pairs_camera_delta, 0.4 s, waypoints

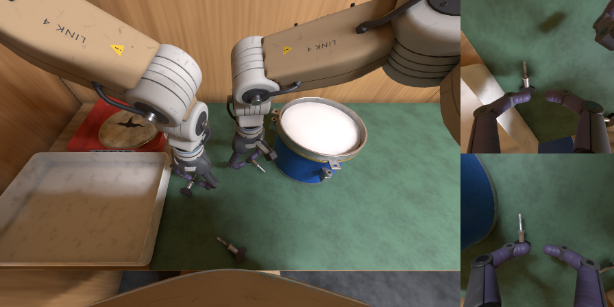R 51 27 538, 5 56 83, -82 50 -29, 19, tips 0 -19 130, 0 17 130. L -93 77 485, -7 57 82, 91 37 -19, 21, tips 0 19 130, 0 -18 130. Base. Head 0 53. Camera 485, 0 -59 -80

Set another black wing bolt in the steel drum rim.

R: position x=+26 y=-3 z=+24 rotation rx=-0.2 ry=-0.3 rz=-0.4 grip=+2 thumb thumb_x=+0 thumb_y=+0 thumb_z=+0 index index_x=+0 index_y=+2 index_z=+1 | L: position x=-23 y=+11 z=+31 rotation rx=-1.5 ry=+2.7 rz=-2.0 grip=+1 thumb thumb_x=+0 thumb_y=+0 thumb_z=+0 index index_x=+0 index_y=-1 index_z=+0 | head pan=+0.2 tilt=+0.0
